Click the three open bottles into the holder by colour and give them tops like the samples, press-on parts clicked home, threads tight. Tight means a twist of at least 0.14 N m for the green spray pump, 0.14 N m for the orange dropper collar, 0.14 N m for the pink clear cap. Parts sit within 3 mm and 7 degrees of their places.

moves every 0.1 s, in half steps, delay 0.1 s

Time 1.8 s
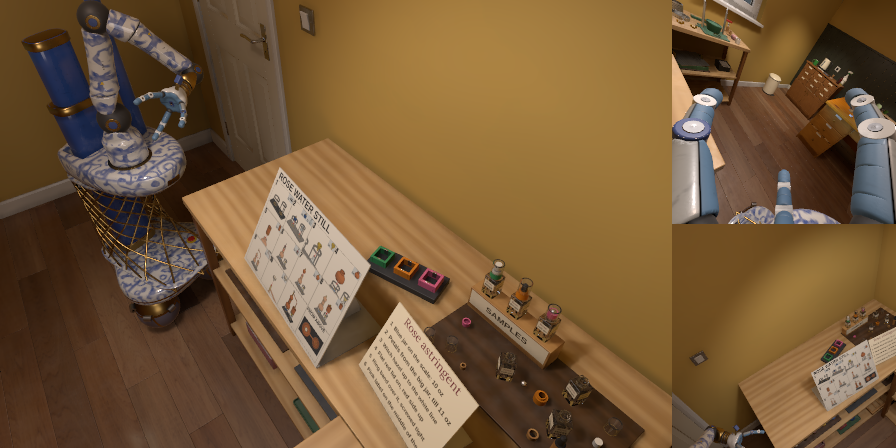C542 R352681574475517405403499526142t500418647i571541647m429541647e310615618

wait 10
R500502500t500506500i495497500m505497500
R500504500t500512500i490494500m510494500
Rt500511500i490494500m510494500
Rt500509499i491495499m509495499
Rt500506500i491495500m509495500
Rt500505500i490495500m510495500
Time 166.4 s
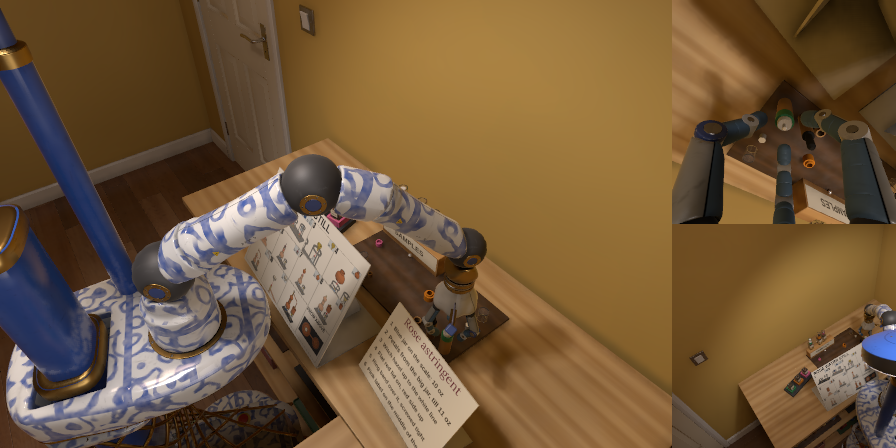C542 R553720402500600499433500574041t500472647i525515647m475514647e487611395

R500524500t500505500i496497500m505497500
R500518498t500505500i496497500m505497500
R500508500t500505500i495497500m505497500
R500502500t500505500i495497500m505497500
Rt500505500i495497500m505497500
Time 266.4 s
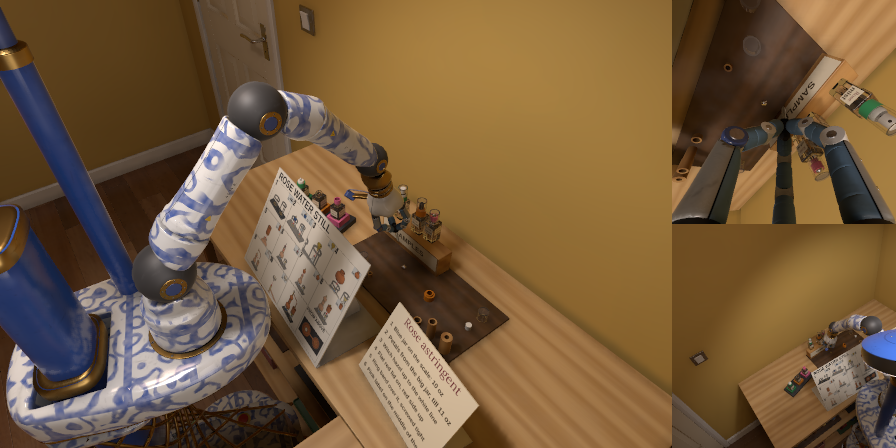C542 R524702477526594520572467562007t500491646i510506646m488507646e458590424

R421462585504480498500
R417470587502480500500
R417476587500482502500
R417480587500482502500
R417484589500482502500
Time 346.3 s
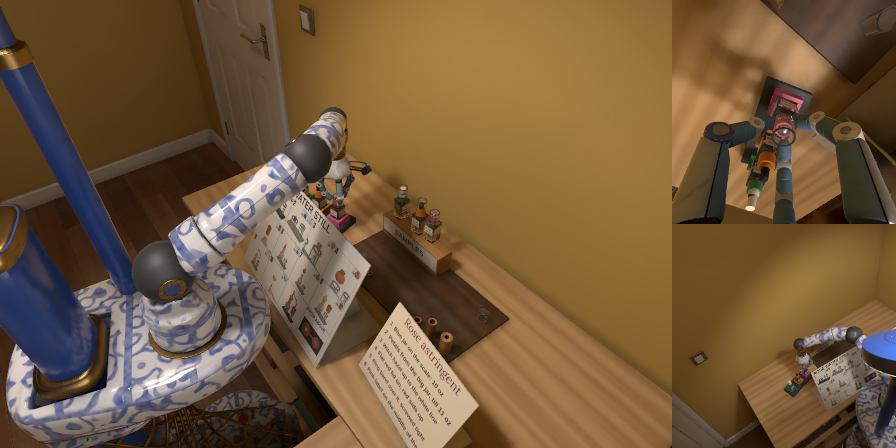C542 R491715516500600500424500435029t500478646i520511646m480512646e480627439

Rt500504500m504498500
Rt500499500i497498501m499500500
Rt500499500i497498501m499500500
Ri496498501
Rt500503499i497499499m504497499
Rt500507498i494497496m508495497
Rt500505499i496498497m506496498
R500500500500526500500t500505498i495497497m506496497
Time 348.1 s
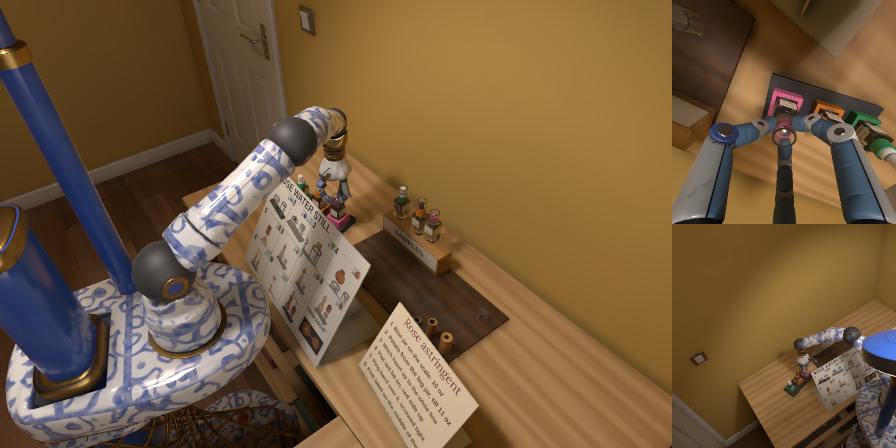C542 R491716516500600500461500592021t500482646i516509646m484511646e472619444

R502502500502622500500
R502502500502622500500
R502504500500622500500
R502502500500622500500i489495495
R502502500500624500500e480494512
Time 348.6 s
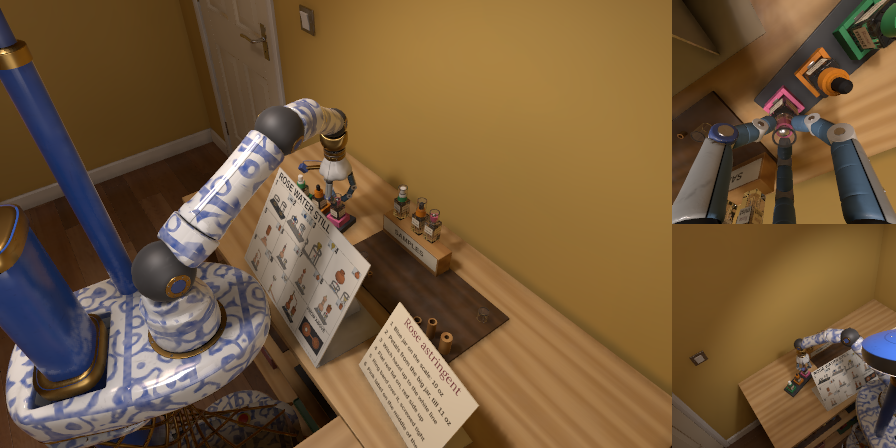C542 R491716516500600500564500577021t500482646i516509646m484510646e465615448

R504504500500622500500
R504504500500622500500
R502502498500622498500
R502502498500622498500
R502504498500622500500
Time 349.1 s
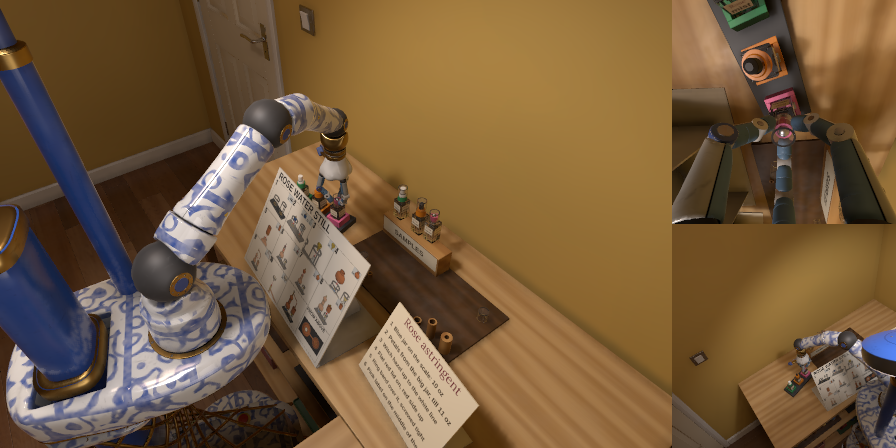C542 R491716516500600500597500477021t500481646i516508646m484510646e459614452

R502504498502622500500
R502504498500622500500t501509496i490497496
R502504498500622500500
R502504498500622500500
R500504498500622500500
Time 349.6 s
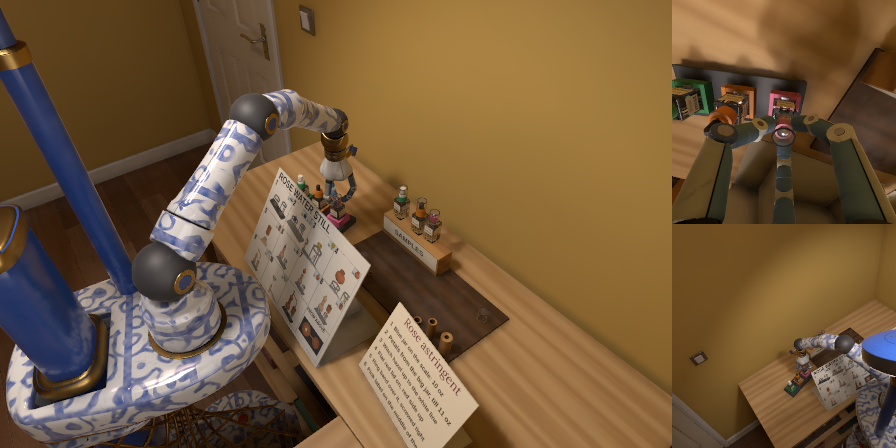C542 R491717516500600500524500403021t500481646i515509646m483510646e452613456

R500504498498596500500e484504512
R500502498498550500500
hold
hold
hold
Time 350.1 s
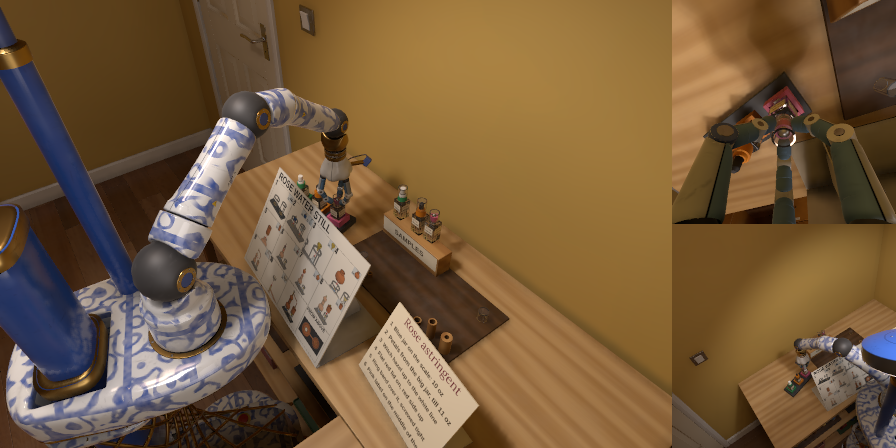C542 R491717516500600500469500405021t500481646i515509646m483510646e450614458

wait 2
Rt500504498i495498498m506497498
Rt500499500i499500500m501500500
Ri501500500m499500500
Rt500499500i501501500m499501500
R500502500t500498500i502501500m498501500
Rt500497500i503502500m498502500
Rt500495500i505503500m496502500
hold
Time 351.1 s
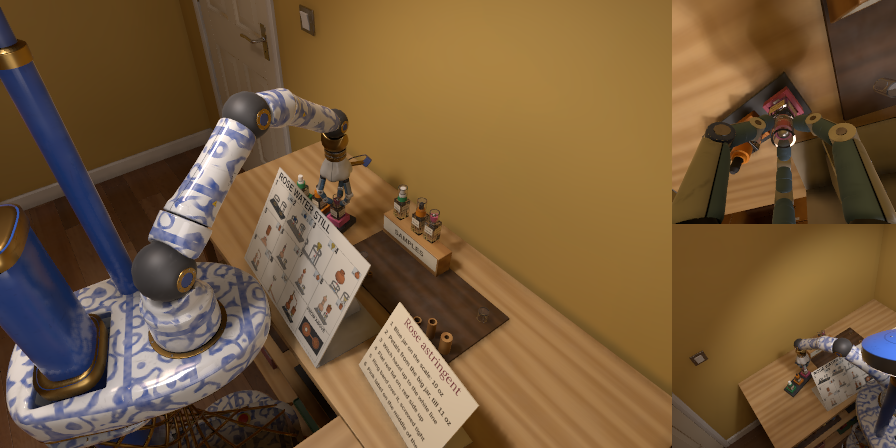C542 R491717516500600500470500405028t500477646i518511646m480512646e450614458

hold
Ri502501500
hold
hold
R500498500500476500500
R500496500500430500500
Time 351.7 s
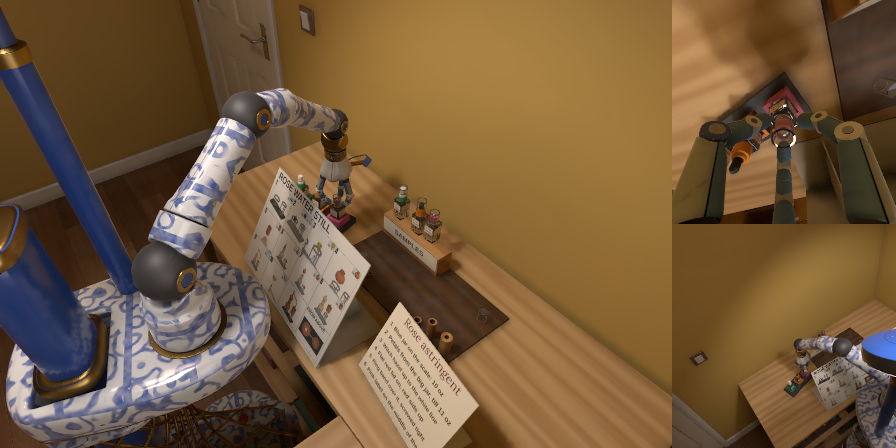C542 R491717516500600500476500403036t500474646i523513646m477513647e450614458

R500496500500396500500
R500498500500386500500
R500498500500384500500
R500498498500384500500
R500498498500384500500
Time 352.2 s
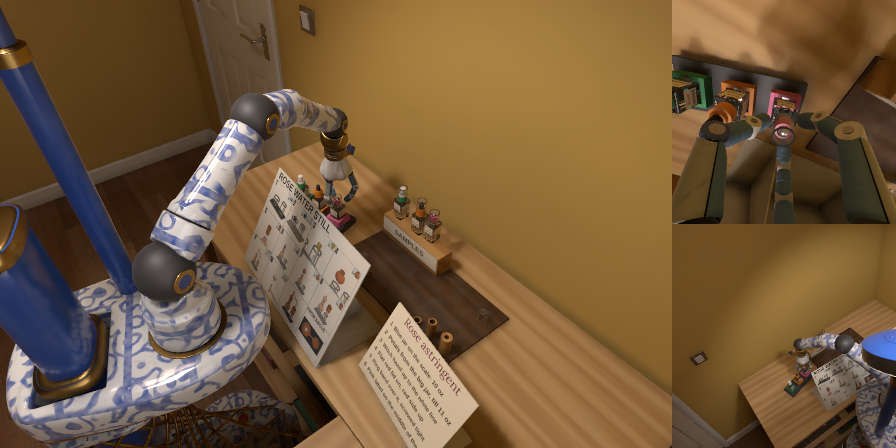C542 R491716516500600500568500427036t500474646i523513646m477513647e456613454

R500500500500384500500
R500500500500384500500
R500500500500384500500e530508482
R500500500500410500500
R502500500500454500500
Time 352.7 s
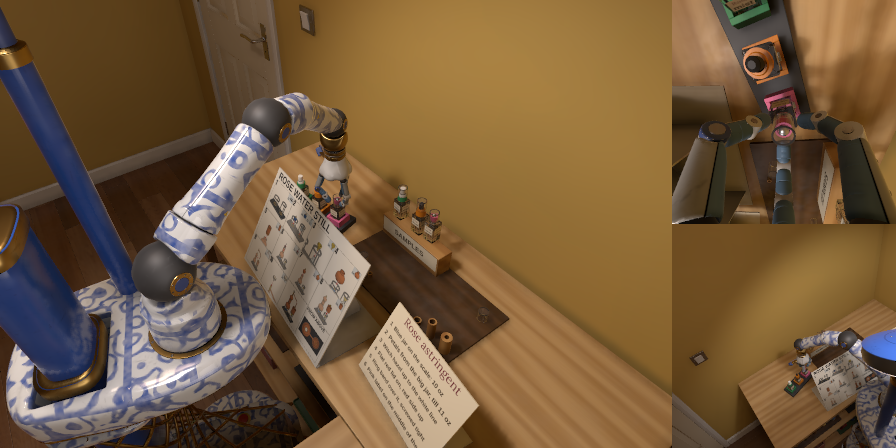C542 R491716516501600500599499516036t500474646i523513646m477513647e462614450

hold
hold
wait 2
R498500498
hold
hold
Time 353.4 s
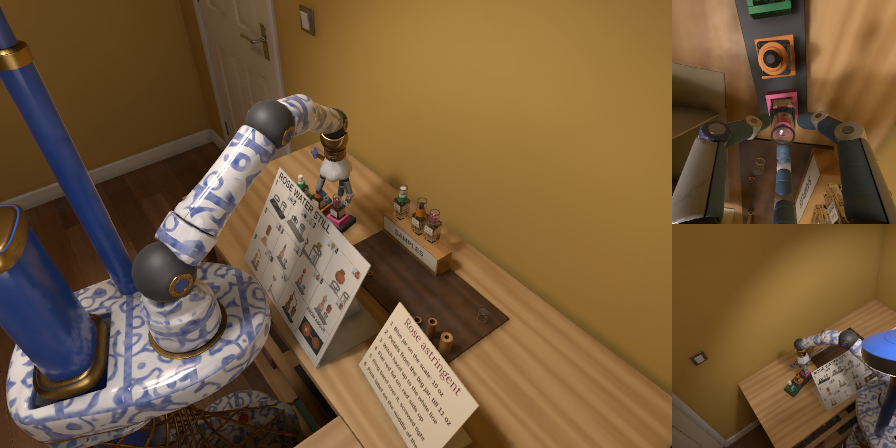C542 R491716516500600500598499522036t500474646i523513646m477513647e462614449

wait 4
Rt500504500i496498500m504498500
hold
Rt500504500m504498500
Rt500504500i496498500m504498500
Rt500504500i496498500m504498500
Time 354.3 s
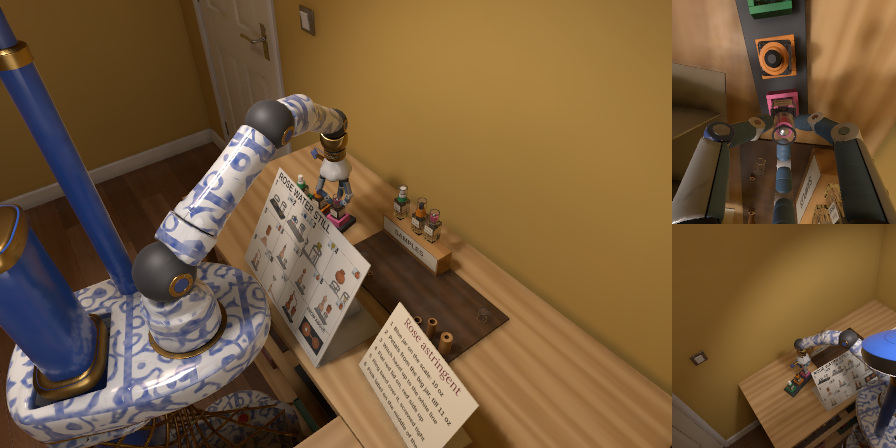C542 R491716516500600500598500521027t500479646i519511646m481511647e462614449

Rt500504500i496498500m504498500
Rt500499500i501500500m504497500
Rt500503499i496497498m504498498
Rt500511495i486492493m513493493
Rt500516493i481489490m517490490
R500500500500522500500
R500502498500564500500t500514494
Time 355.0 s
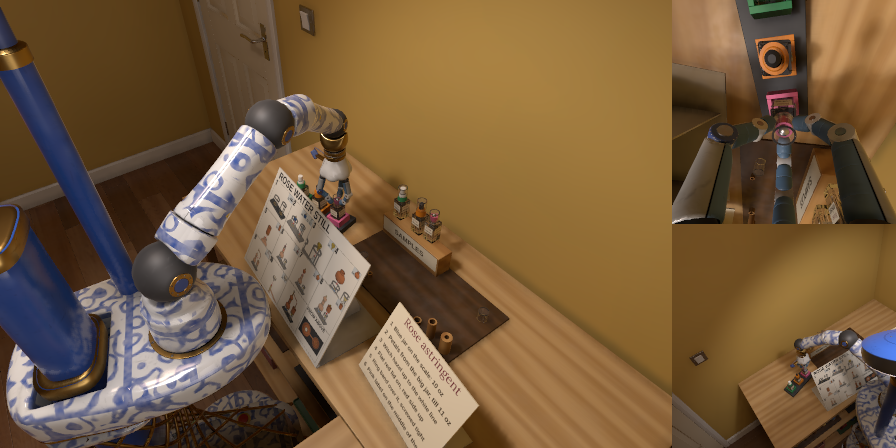C542 R491716516500600500598500520021t500481646i517509646m485509646e462614450

R500504498500598500500m515491491
R498506498500610500500t500514493i482490490m516490490
R500506498500594500500t500516492i479489488m518489488
R500506500500562500500t500518491i477487486m520487487
R500506500500540500500t500519490i476487485m521487486
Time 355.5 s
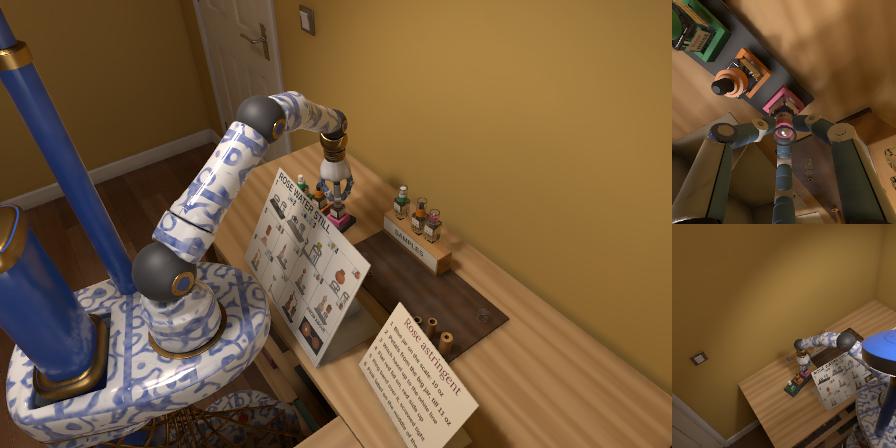C542 R491717515500600500583500444020t500481646i517509646m486509646e457613453

R500506500500532500500
R500506500500532500500
R500506500500532500500
R500506500500530500500m520485487
R500506500500530500500
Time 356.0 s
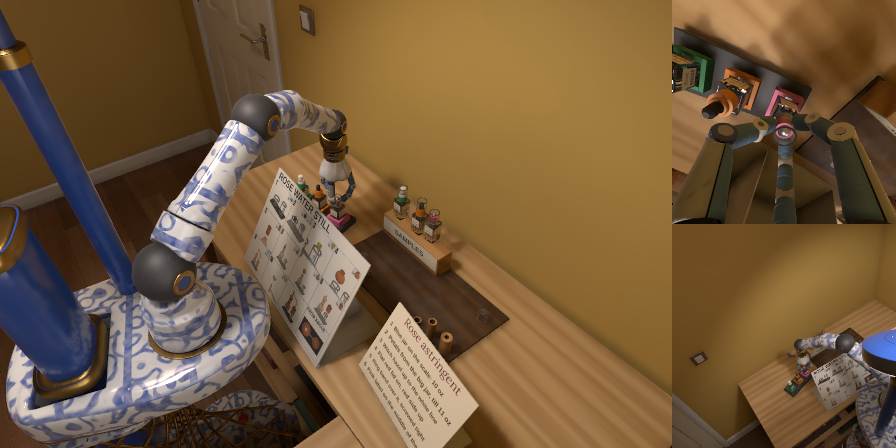C542 R491717515501600500563500423020t500482646i518508646m487510645e455613454

R502504500500532500500i474490486m518484487
R502504500500532502500
R502506500500532502500
R502506500498532500500i473491485m517482487
R502504500498532500500
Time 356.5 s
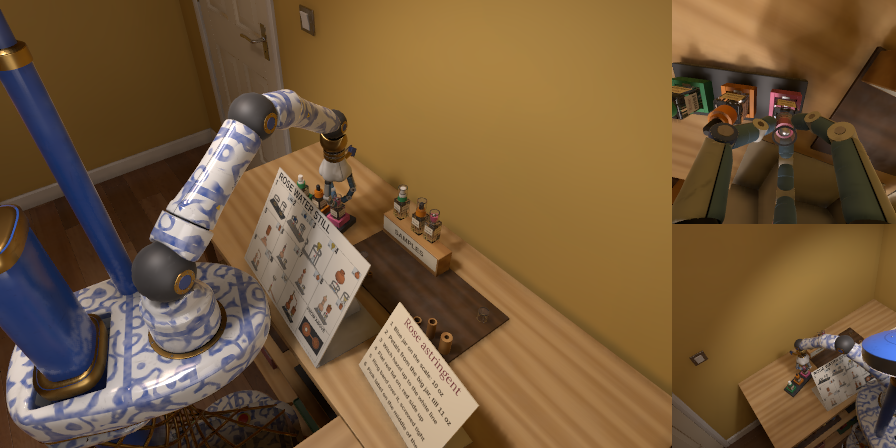C542 R491717515500600500540500408020t500482646i518508646m487511645e453613456

R502504500500532500500
R502506500500532500500
R500504500500532500500i472492485m516479487e500502502
R500504500500526500500
Rt501519490i472495485m515477486
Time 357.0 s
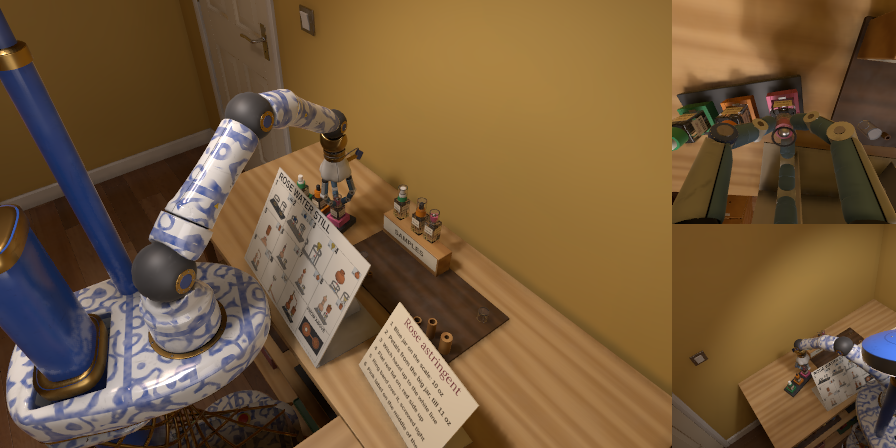C542 R491717515500600500513500401020t500482646i518506646m488512645e452613456

hold
hold
Rt501519490i471497485m514476486
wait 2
Rt501510496i486496494m510489494
Rt500499500i500499500m501501500
Ri501500500m500502500
Rt500498500i501501500m499501500
Rt500498500i501502500m499501500
Rt500498500i501502500m498501500
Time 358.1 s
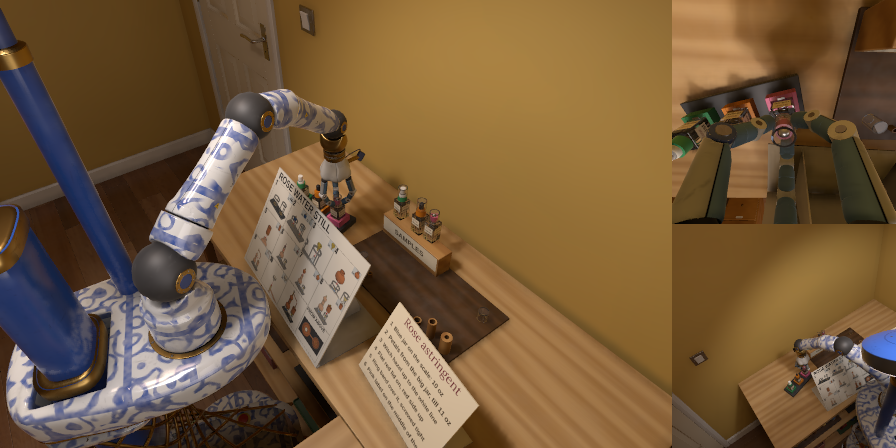C542 R491717515500600500509500400025t500479646i520506646m485513646e452613456

Rt500498500i502502500
Rt500499500i501501500
Rt500499500i500502500m497500500
Rt500499500i500503500m496499500
hold
Ri500503500m497499500
hold
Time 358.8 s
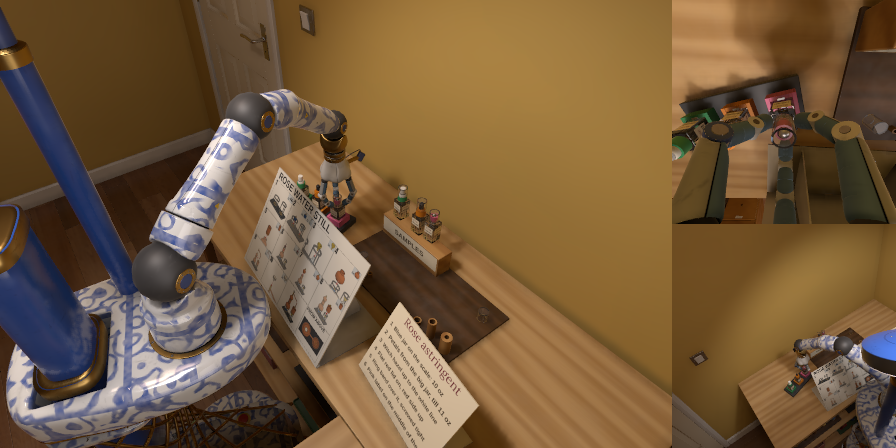C542 R491718515500600500510500400032t500476646i521511646m480513646e452613456

R500498500
hold
hold
R500498498
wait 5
Rt500504500i497498500m503498500
hold
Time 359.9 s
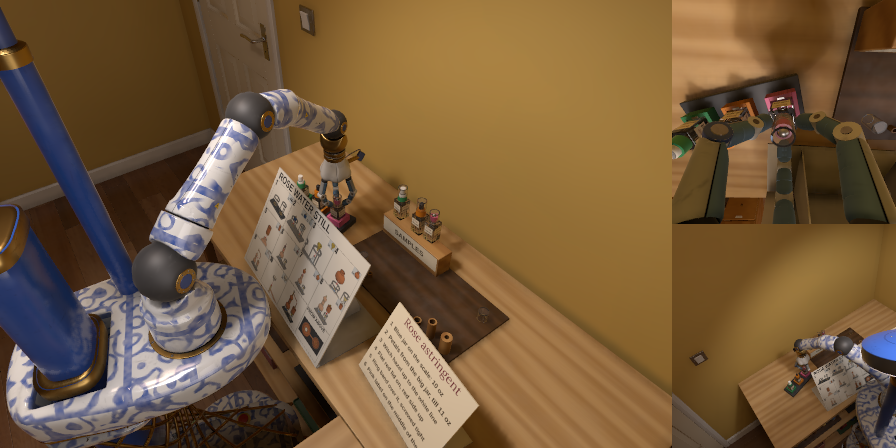C542 R491717515500600500510500400031t500477646i521512646m480512646e452613456

Rt500504500
Rt500499500i497498500m503498500
R500500500t500499500i497498501m503498501
Ri496498501m503498501
Ri501501500m504498500
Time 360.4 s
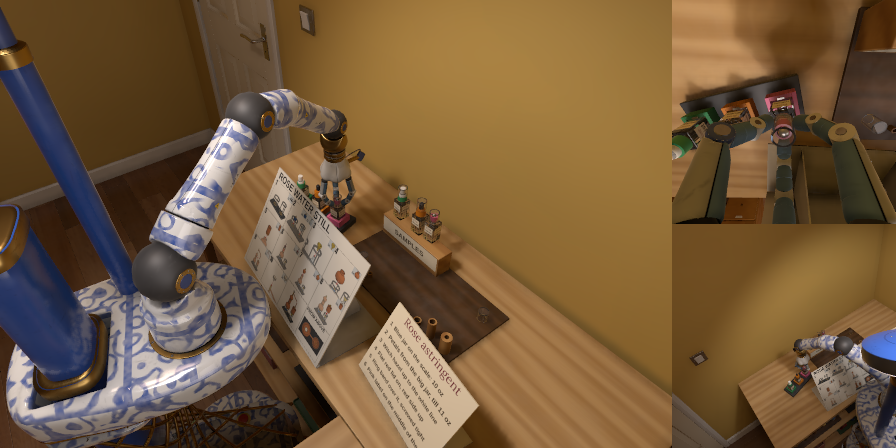C542 R491717515500600500510500400024t500478647i517510648m484510647e452613456

Rt500503499i497498498m503498498
Rt500504498i495497497m504497497
Rt500504499
hold
R500498500t500502499
Ri495498498
R500496500m504498498
R500494500
R500492500
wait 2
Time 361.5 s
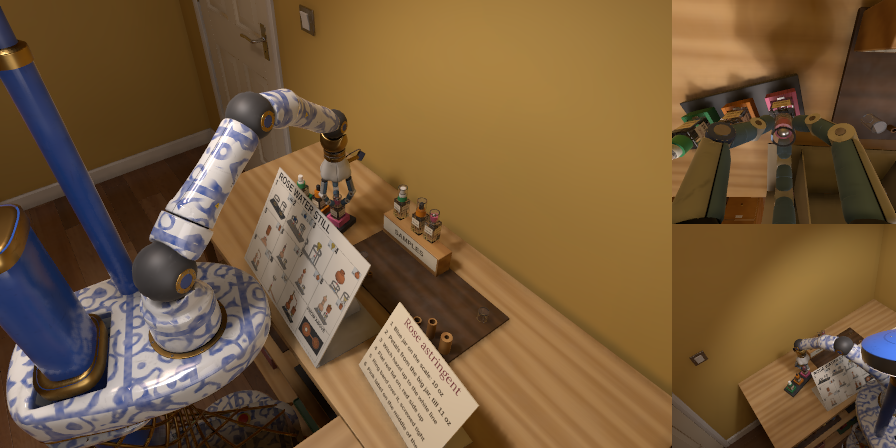C542 R491717515500600500510500400023t500479646i517510647m484509646e452613456

Rt500503499
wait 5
Rt500501500i498499499m502499499
Rt500500499i499500500m501500500
R498496500t500499500i501501500m499500500
Rt500498500i502501500m498501500
Rt500497500
Rt500497500i502501500m497502500
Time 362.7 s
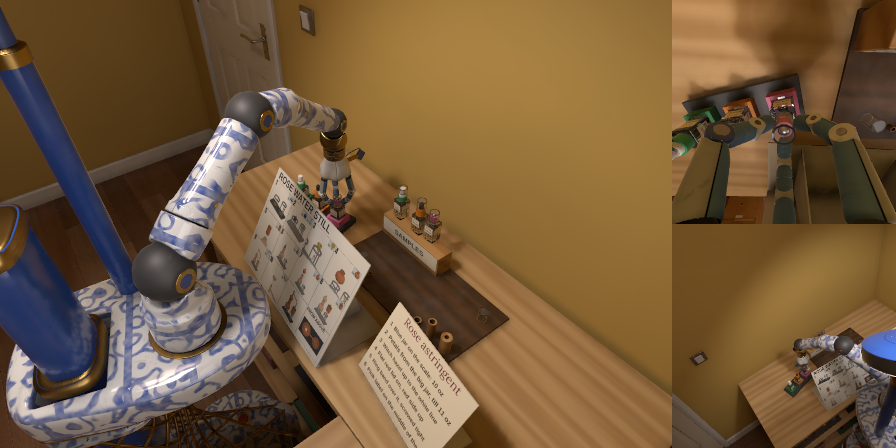C542 R491716515500600500510500400026t500478646i519511647m483510647e452613456

Rt500492500i508504500m491505500
Rt500491501i509505500m490505500
hold
hold
Rt500499500m498501500
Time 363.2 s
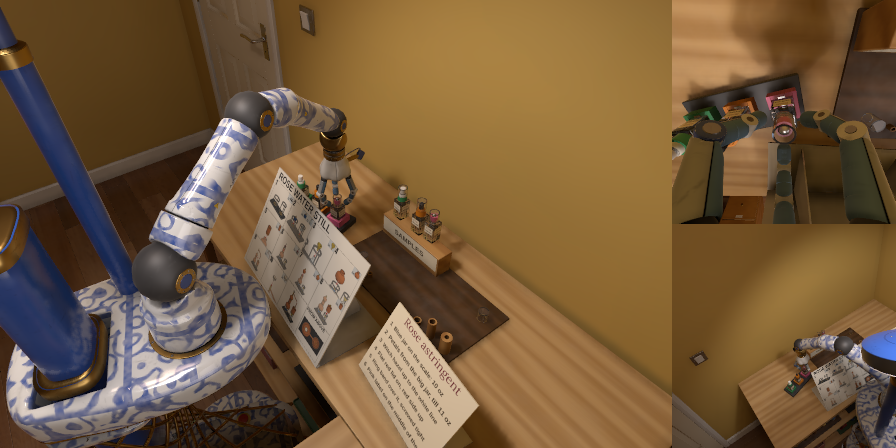C542 R491716515500600500510500400047t500468647i527516647m473515647e452613456

hold
R502486498500498500500
R502462496502496500500
R510454488506482494500
R520466476512458486500
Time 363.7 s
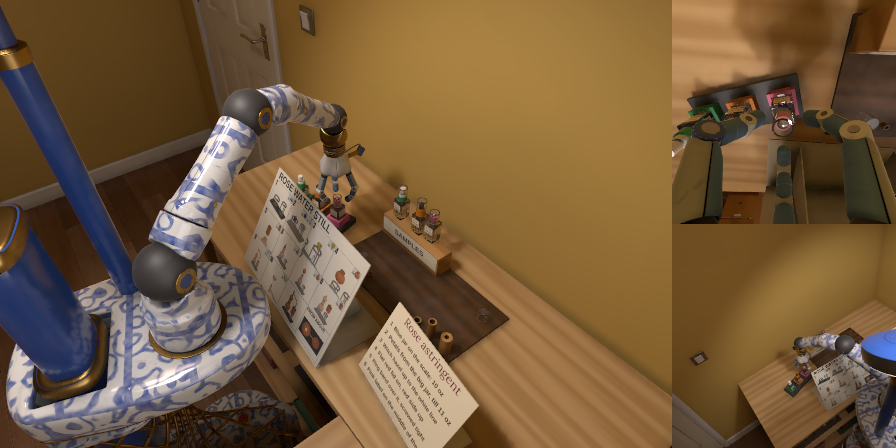C542 R491710515502600502515502401049t500468647i528516647m472516647e451608453

R531484463516440480500
R543492451514434476500
R551494443510434474500
R557496437506434472500
R561498433501436470500
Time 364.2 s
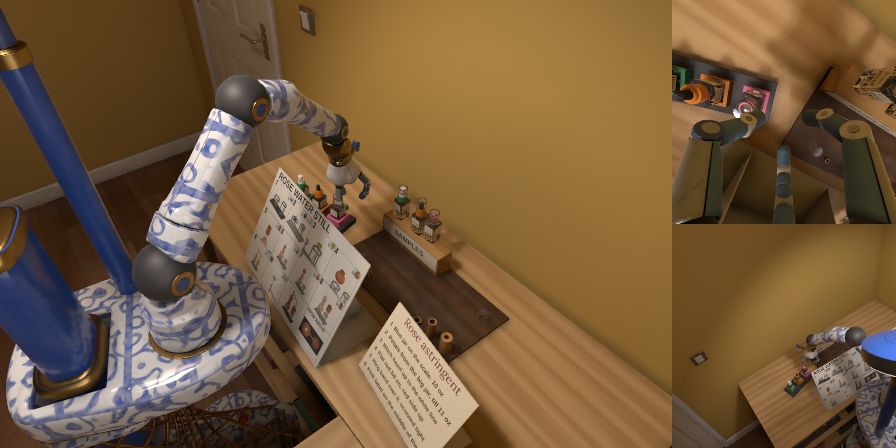C542 R503708503517597518567502426049t500467647i528516647m472516647e454596439

R565500429497436470500
R569500427492436472500
R573502423484434476500
R575502423480434478500
R575504421476436480500e551510439
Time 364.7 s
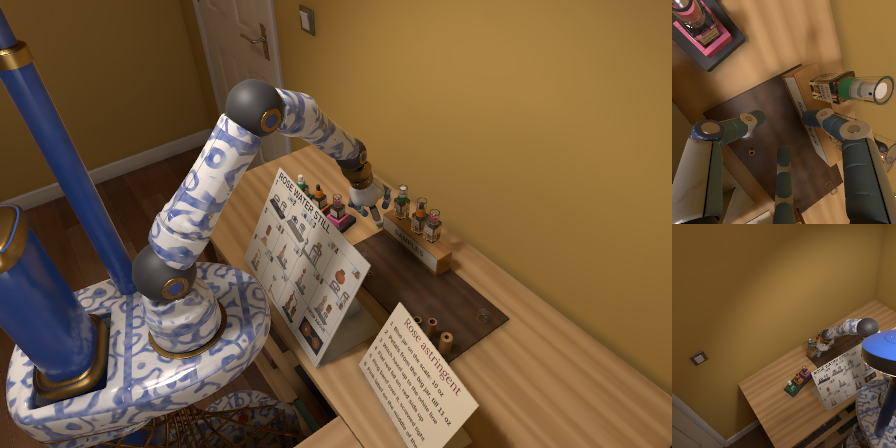C542 R522708484527593523595478477049t500467647i528516647m472516647e464594425

R577504421474436480500
R577506419474436480500
R577508421474436482500
R577508421474434482500
R577510421474434484500
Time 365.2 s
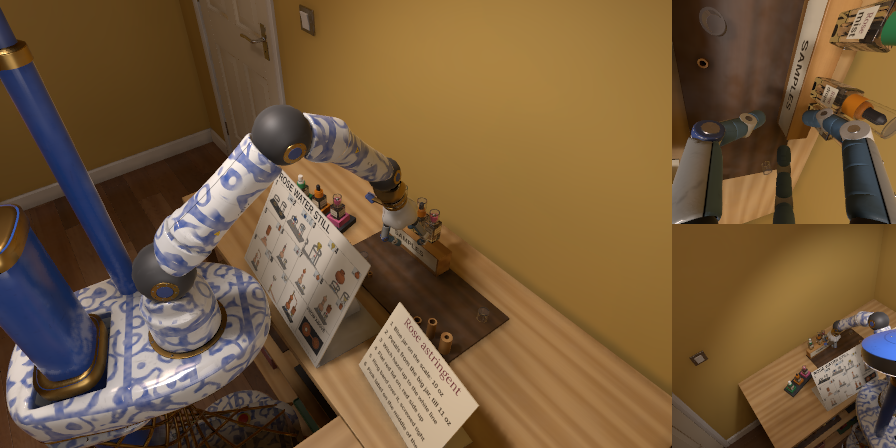C542 R542710463531593519585464538049t500467647i528516647m472516647e476599409

R575512421472436484500
R573514423472436486500
R571514425470436491500
R571516427470434497500
R569520429468434501500
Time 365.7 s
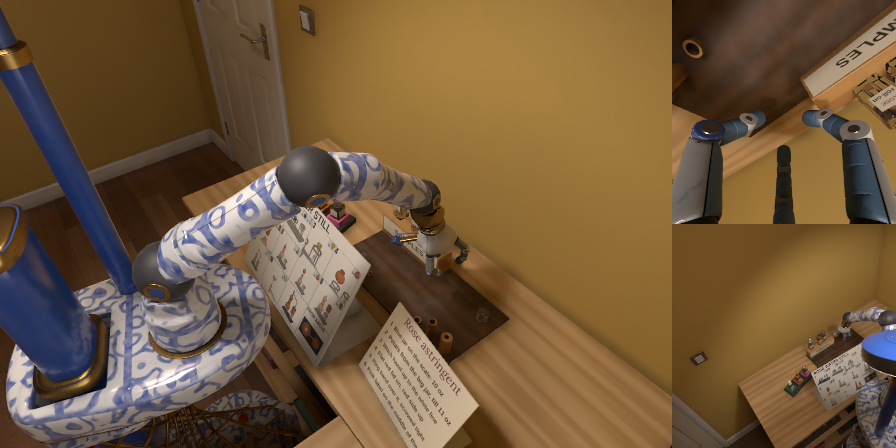C542 R561713443530595513544474586049t500467647i528516647m472516647e486610394

R567524433470436503500
R563526437472434504500
R557530443474434506500
R551538451476432508500
R537546463482440508500
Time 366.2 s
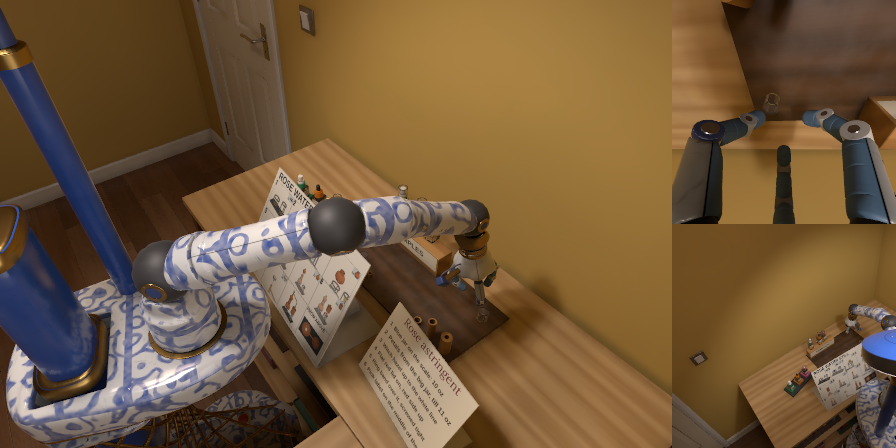C542 R576721427519598505487498599049t500467647i528516647m472516647e496632389

R522552478488456504500
R510540490492474502500
R504520498
hold
hold
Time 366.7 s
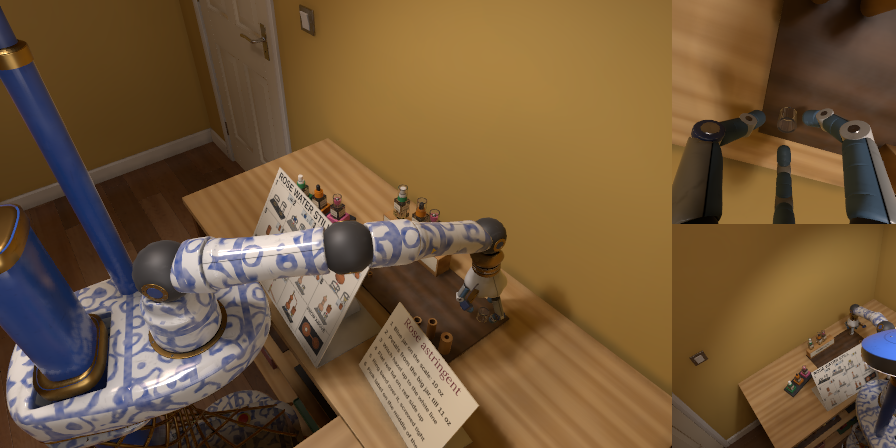C542 R579729424515599502466503594049t500467647i528516647m472516647e498642392

hold
R500500500
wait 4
R502512504t500505500i495497500m504498500
R502524508502498500500
R502528508t500505500i495497500m504498500
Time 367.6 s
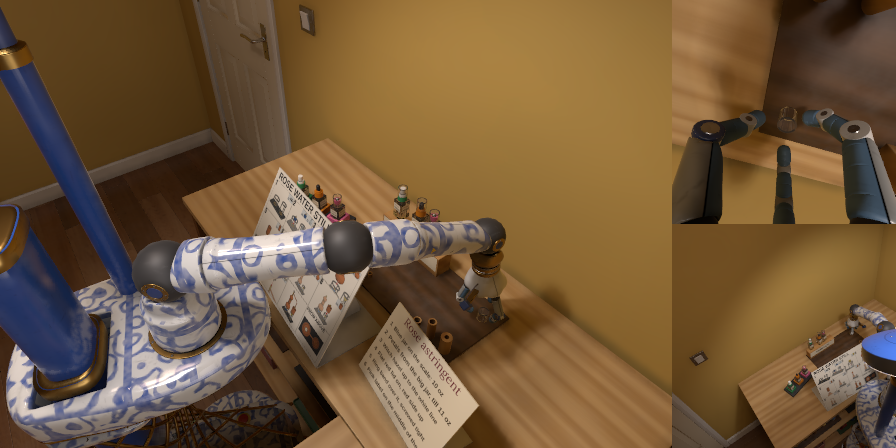C542 R579731424515599502466503594045t500470647i526515647m473515647e498644393

R502522502t500505500i495497500m504497500
R500516500t500505500i495497500m504497500
R500512500t500505500i495497500m504498500
Rt500505500i495497500m505498500
Rt500505500i495497500m505498500
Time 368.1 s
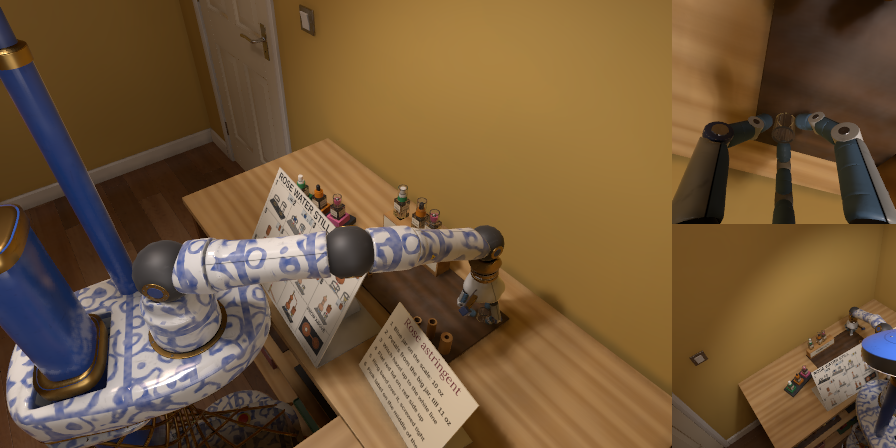C542 R580736425515599503465502594030t500478647i519511647m479512647e499647394

Rt500505500i495497500m504497500
Rt500503500i497498500m502499500
Rt500506497i492495495m507496496
Rt500511494i485491491m515492492
Rt500515492i480489487m520489488
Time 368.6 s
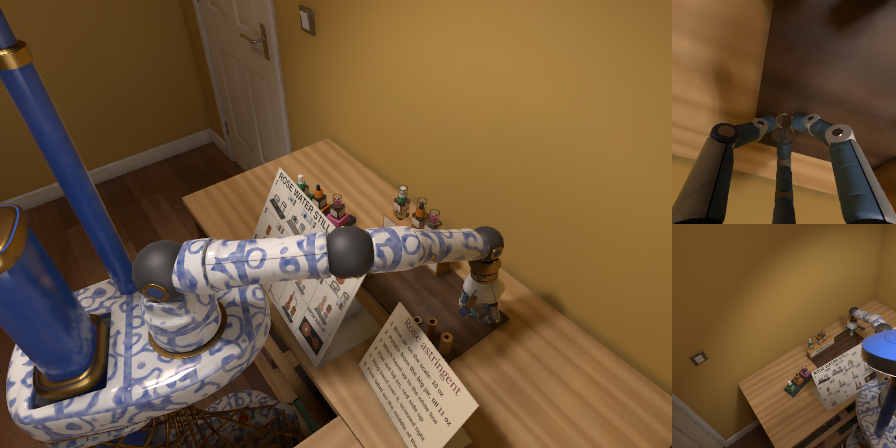C542 R580736425516599503465502594022t500481647i515509647m482510647e499647393

Ri481489489m519489490
hold
Ri482489489m518490490
hold
R498494500
R494472504500498496500e500474484
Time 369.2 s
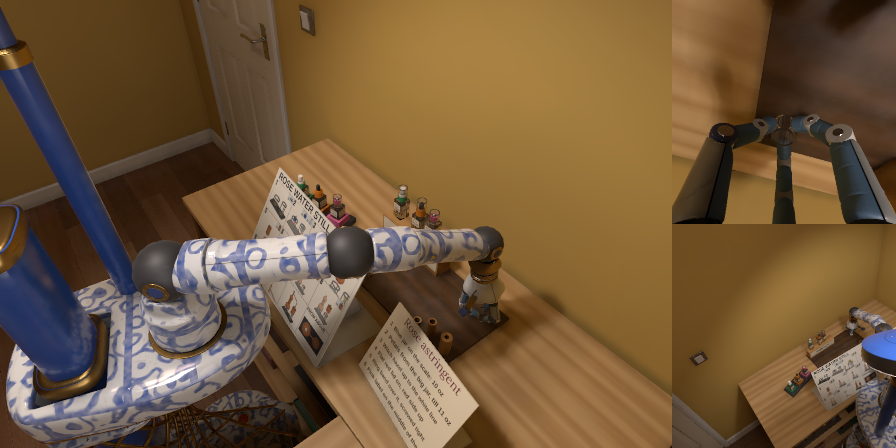C542 R580736425516599503465502594021t500482646i515509646m483510646e499646393

R486444512500494494500
R467426533502486490500
R447424551504478488500
R429434567506476486500
R419446575506478488500
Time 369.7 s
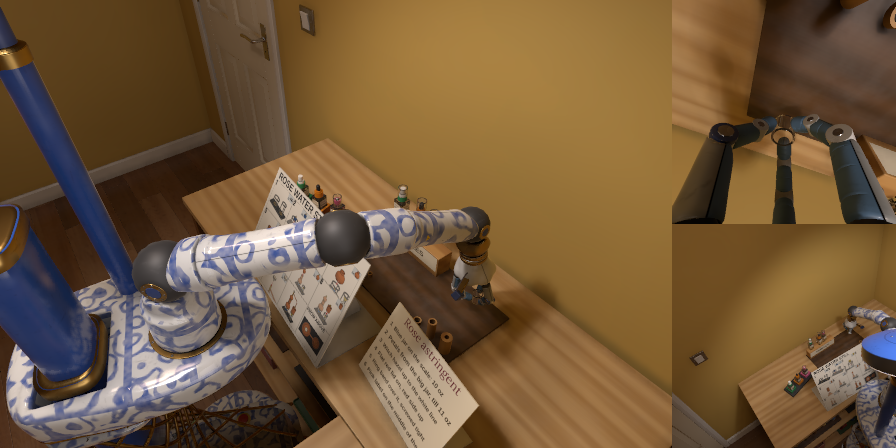C542 R572721433523597507455504589021t500482646i515509646m483510646e493625387

R415458581506480490500
R415464583506480490500
R415468583506480492500e470446518
R413470583504480496500
R413474583502480498500
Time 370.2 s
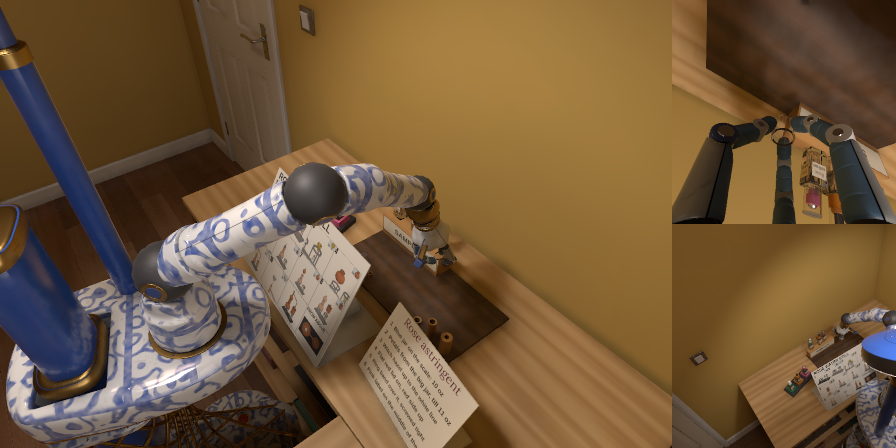C542 R550710454531594516440506580021t500482646i515509646m483510646e484607392

R413476585500480500500
R415478585500480502500
R415480585500480502500
R413482585500480500500
R413482585500482500500e485490540
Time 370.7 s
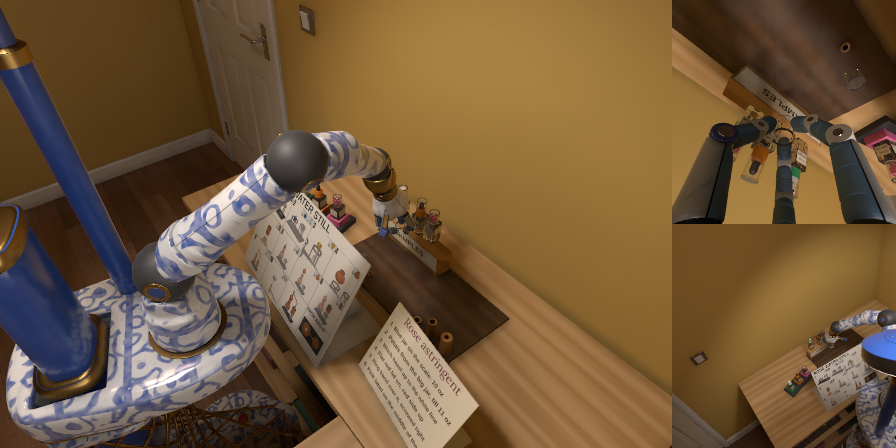C542 R527704476528594522427506568021t500482646i515509646m483510646e478600403

R413484585502482502500e487496540
R413486585502480502500e487498544
R413486587500480500500
R413488585500480500500
R413492585500480502500
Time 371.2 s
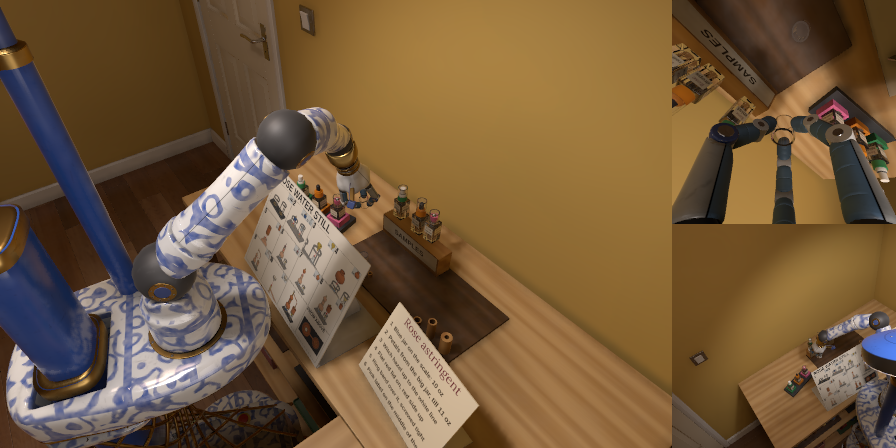C542 R504700499524593526417506555021t500482646i515509646m483510646e474599416

R413492585500480504500
R413492585496480504500
R413494585492480506500
R413496587490480506500e491544574
R413500587488478506500
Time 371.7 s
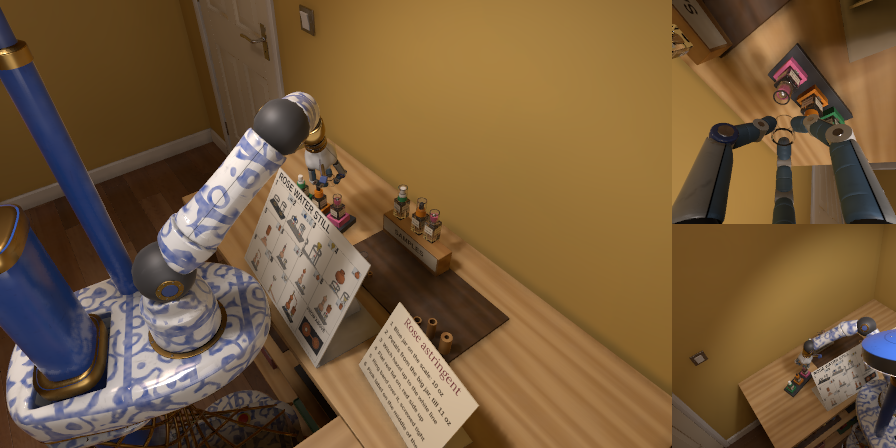C542 R481699521515595526408504539020t500482646i515509646m483510646e471606433

R417506583486476506500
R423514579486476508500
R447530555488480506500
R471538530492486502500
R488526510496492500500
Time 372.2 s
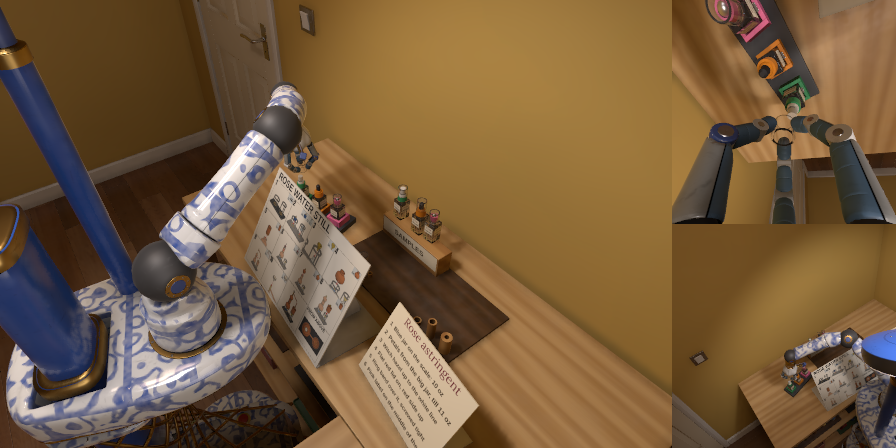C542 R463703539506599516402503520020t500482646i515509646m483510646e465620451

R496510502
hold
hold
hold
hold
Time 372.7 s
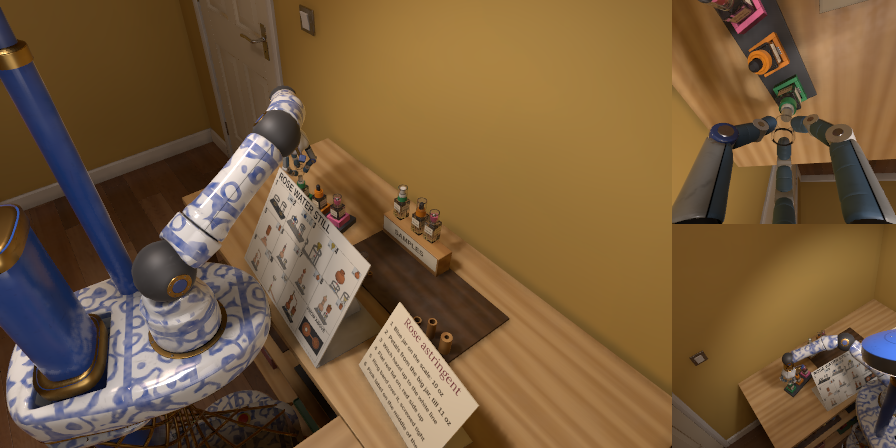C542 R462706540506599515402503518020t500482646i515509646m483510646e464621452

R502498500
hold
hold
R500498500
hold
hold
hold
R500500500
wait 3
R498512498496500502500
R498526498492500504500
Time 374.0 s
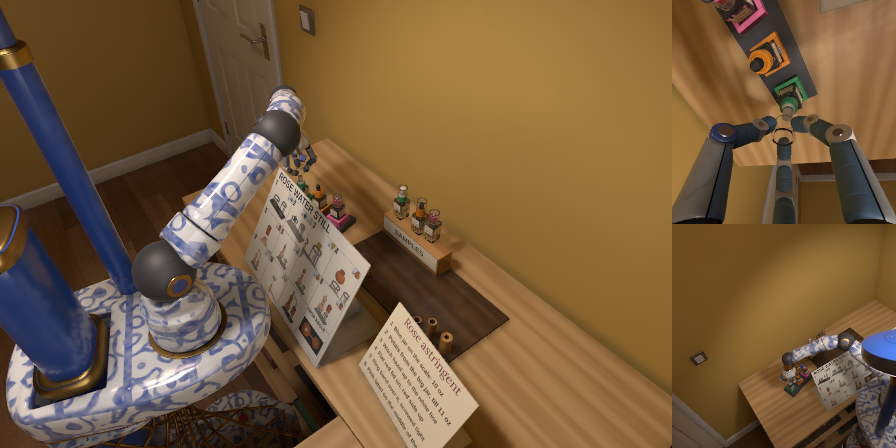C542 R462706540505599514402503518020t500482646i515509646m483510646e464622453

R498532498
R500528498
R500520498
R500516500
R500510500
